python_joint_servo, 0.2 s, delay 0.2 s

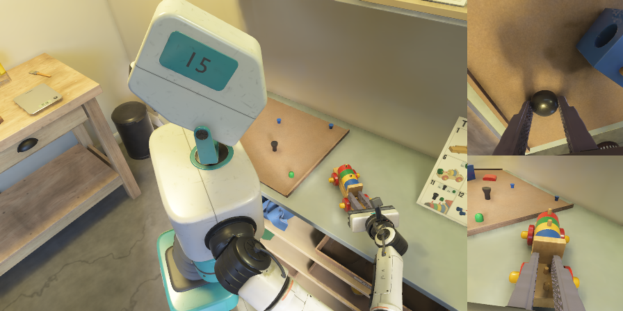R joints 51 47 -70 101 -70 31 -54, 492 -11 54, 23 88 -42, 97 -26 0, 20. L joints 71 110 -92 91 -86 91 -5, 137 633 26, -33 -9 -94, 26 -97 0, 40. Torso joints 314. Base. Camera -5 -581 987, 15 69 -70, 94 -32 -12
right.servo_j([0.883, 0.821, -1.225, 1.758, -1.214, 0.542, -0.947])
right.gripper.move(0.020)
left.servo_j([1.246, 1.928, -1.605, 1.593, -1.493, 1.582, -0.091])
left.gripper.move(0.040)
torso.move(0.314)
base.move(0.000, 0.000, 0.000)

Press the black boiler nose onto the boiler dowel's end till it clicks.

right.servo_j([0.882, 0.820, -1.224, 1.757, -1.213, 0.542, -0.949])
left.servo_j([1.303, 1.964, -1.510, 1.629, -1.490, 1.716, -0.102])
left.gripper.move(0.030)
